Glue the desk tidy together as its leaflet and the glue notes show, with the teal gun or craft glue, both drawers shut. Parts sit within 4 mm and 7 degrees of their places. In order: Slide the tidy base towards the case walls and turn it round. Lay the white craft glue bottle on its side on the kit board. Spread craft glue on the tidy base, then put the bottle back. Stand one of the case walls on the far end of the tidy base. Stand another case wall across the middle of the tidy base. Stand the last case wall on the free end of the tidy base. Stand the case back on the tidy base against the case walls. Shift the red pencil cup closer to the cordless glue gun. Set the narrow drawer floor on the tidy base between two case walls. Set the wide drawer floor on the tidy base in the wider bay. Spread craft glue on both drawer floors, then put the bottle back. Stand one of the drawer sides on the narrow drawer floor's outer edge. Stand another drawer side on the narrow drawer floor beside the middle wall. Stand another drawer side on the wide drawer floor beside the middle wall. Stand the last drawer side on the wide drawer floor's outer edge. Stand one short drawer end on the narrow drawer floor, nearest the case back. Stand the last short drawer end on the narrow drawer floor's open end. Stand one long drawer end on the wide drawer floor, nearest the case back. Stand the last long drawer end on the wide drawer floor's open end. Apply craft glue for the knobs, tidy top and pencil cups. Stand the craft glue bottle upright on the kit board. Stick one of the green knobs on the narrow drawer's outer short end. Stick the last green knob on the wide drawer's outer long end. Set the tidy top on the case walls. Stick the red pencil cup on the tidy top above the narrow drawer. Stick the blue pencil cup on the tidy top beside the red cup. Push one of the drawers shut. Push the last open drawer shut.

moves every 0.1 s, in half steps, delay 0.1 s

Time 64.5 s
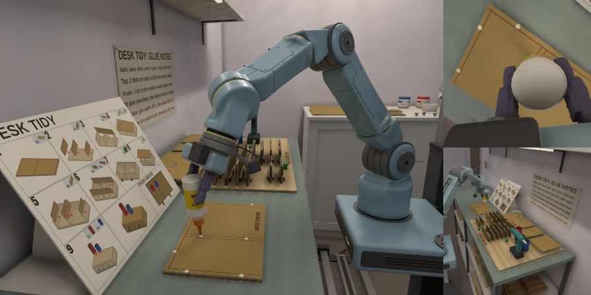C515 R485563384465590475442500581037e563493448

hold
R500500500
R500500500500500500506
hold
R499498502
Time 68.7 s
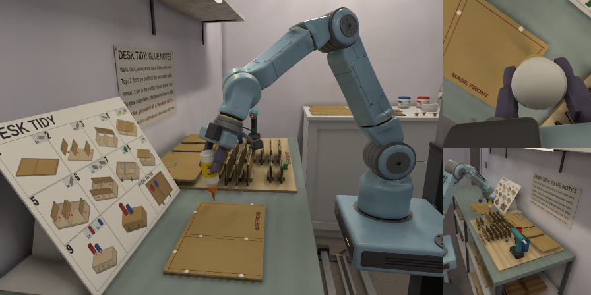C515 R491562423465590474442500581037e575482472

hold
R500500500500500500490
hold
hold
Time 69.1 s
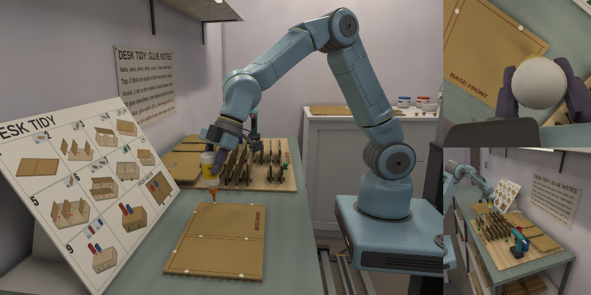C515 R491563423465590474442500581037e575482472

hold
R500500500500500500506
hold
hold
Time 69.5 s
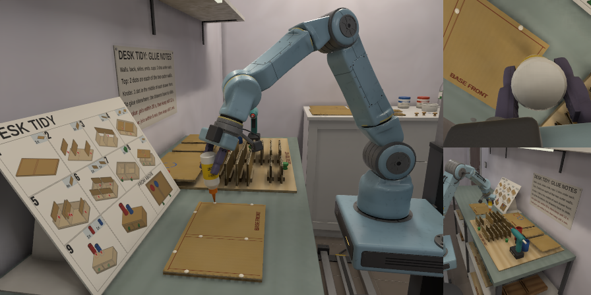C515 R491563423465590474442500581037e574482472

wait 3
R500478500
R500456504501498498500
R510440521506496496500
R519436541512494495500
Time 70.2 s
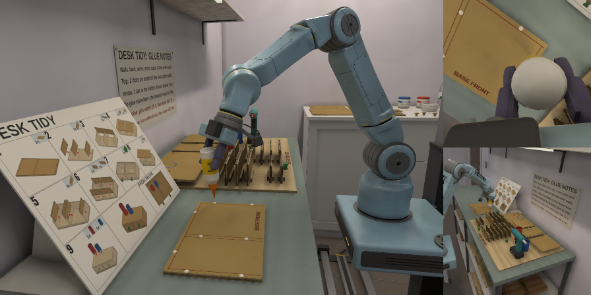C515 R491559423465590474441500581037e576481472

R531446567516492490500
R540462588521490486500
R545478597523488485500
R547488601526488484500
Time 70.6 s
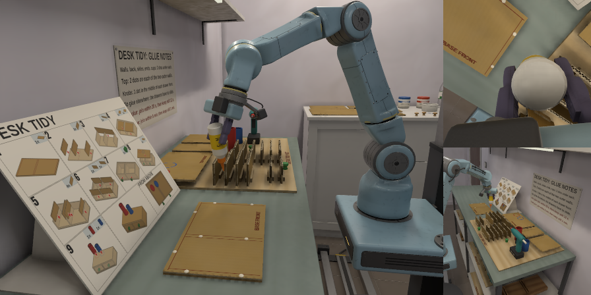C515 R497547437473595483436496577037e585477475

R546498602526488484500
R546502602526488484500
R547506601526488484500
R548510603526488484500
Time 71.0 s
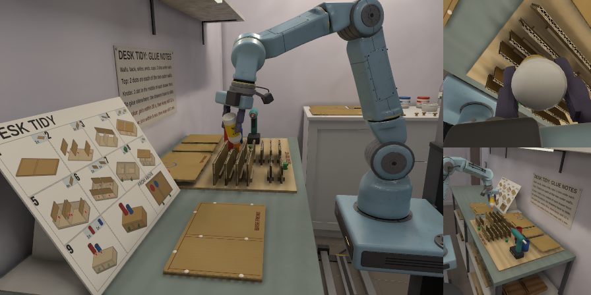C515 R508545459484599499429489569037e593474478

R546514602526488484500
R545516604526488484500
R545518604526486484500
R548518603526486484500
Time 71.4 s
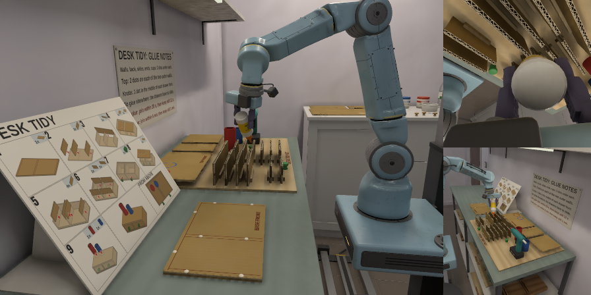C515 R518548481495598517421486560037e599473479

R546520602526488484500
R544520602525488486500
R546522602525488486500
R545522600526488484500
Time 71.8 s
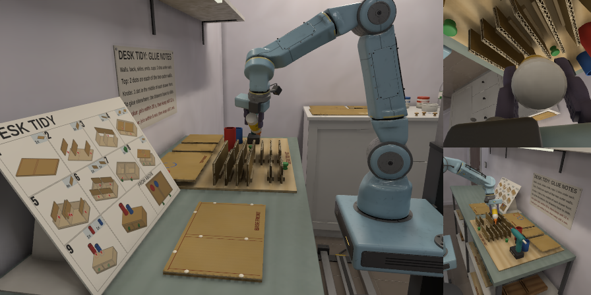C515 R528552503504594535414485549037e602472480

R544524602526488484500
R542526598525488486500
R544528599525488486500
R543528596525488486500
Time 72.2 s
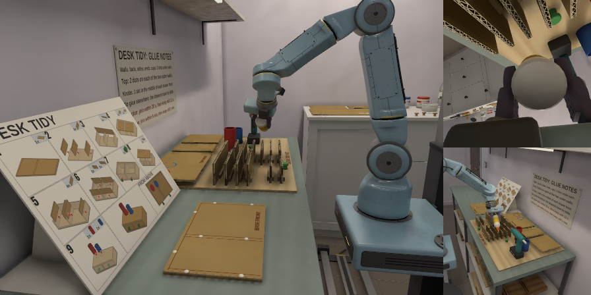C515 R538557525510585552409487539037e602472482

R544530599525486486500
R542530598525486486500
R542534598525488486500
R540536593523488485500
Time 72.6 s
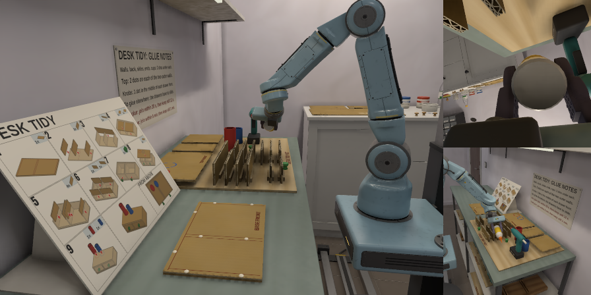C515 R548564546513573567404491528037e599473487

R539538590523488487500
R537542586523488487500
R530546569519490489500e459526553
R520546549513494493500
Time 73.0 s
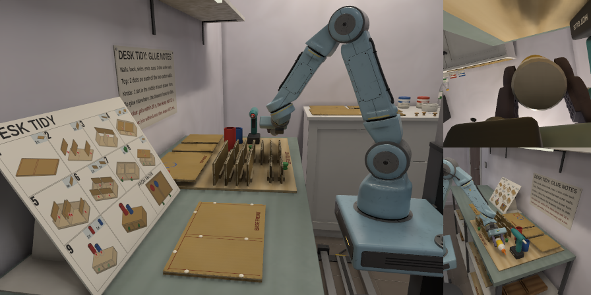C515 R557572566514559580402498519037e591477496

R513544527506496496500
R503536508
R500518500
hold
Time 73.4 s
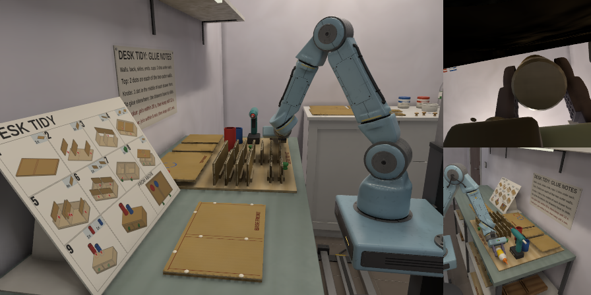C515 R560581573513554583401500515037e584482504

hold
hold
R500500500500500500510
R500500500500500500505
hold
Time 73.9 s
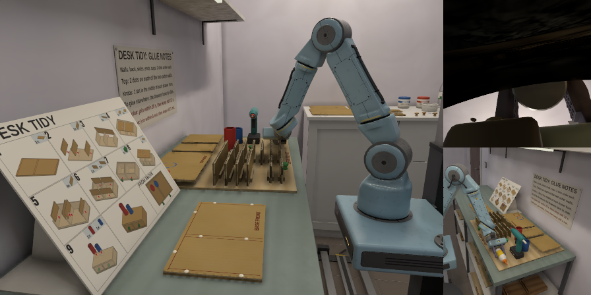C515 R560582573513554583401500515039e584482504

hold
hold
hold
hold
